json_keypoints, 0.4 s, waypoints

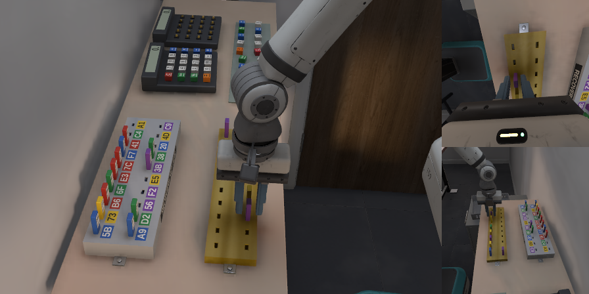R 508 133 15, 0 0 -100, 100 6 0, 22. Camera 498 773 636, 8 -78 -62, -99 -12 3
{"arm": {"points": [508.3, 133.1, 135.4, 487.3, 131.7, 15.3, 529.5, 134.1, 15.4]}}

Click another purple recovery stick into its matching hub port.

{"arm": {"points": [508.6, 132.6, 132.3, 498.5, 131.9, 12.3, 518.7, 132.9, 12.3]}}
